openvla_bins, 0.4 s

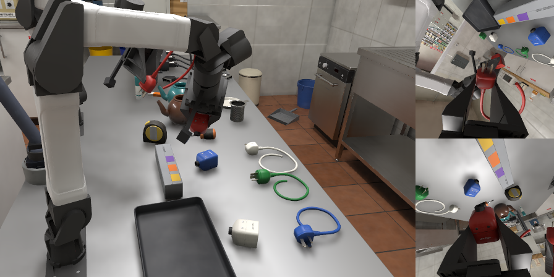R -20 -39 790, -7 35 93, -98 -22 1, 42. L -150 -146 825, 57 64 -51, 63 6 77, 33. Camera 507, 3 -88 -47

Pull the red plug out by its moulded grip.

166 152 103 72 125 76 108 101 164 117 202 155 160 79
